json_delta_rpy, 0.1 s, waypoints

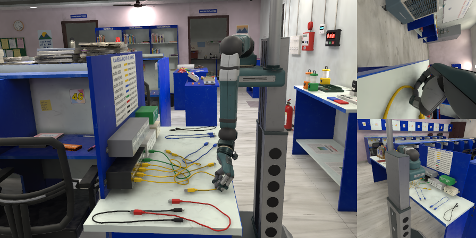R 208 535 3, 53 24 -81, -40 91 1, 0, tips 17 38 108, 19 53 109, 7 44 67. Base. Camera 232 1577 546, 10 -96 -24, -99 -10 -3

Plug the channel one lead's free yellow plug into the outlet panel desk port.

{"arm": {"position": {"x": 0.0, "y": 0.6, "z": 0.7}, "rotation": {"roll": 0.0, "pitch": 0.1, "yaw": 0.1}, "grip": 0.35, "thumb": {"thumb_x": -2.6, "thumb_y": -26.5, "thumb_z": 8.0}, "index": {"index_x": -4.2, "index_y": 30.8, "index_z": 7.4}, "middle": {"middle_x": -0.5, "middle_y": -1.0, "middle_z": 5.4}}, "base": {"forward": -0.1, "left": 0.0, "turn_left": 0.0}}
